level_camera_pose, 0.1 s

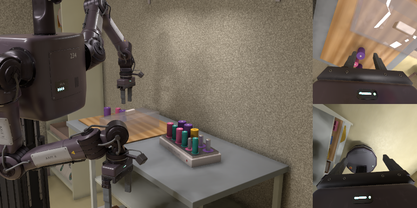R -118 566 1036, 0 100 0, -42 0 -91, 110. L -159 473 1901, 0 100 0, -46 0 -89, 51. Base. Camera 605, 0 25 97, 100 0 0
R470642509500600500458500409110 L460618725500600500454500411051 B500500500

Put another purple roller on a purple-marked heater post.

L455624732500600500454500411051
